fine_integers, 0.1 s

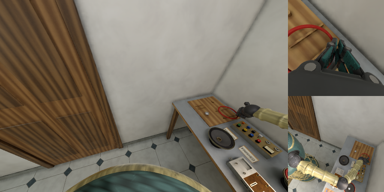R 881 -689 88, 58 -33 -75, -49 -87 1, 6. Base. Camera 133 19 777, 74 18 -65, 24 -97 0
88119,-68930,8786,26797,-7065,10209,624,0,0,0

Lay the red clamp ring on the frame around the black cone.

83863,-66670,11193,26813,-7072,10203,601,15,1,3
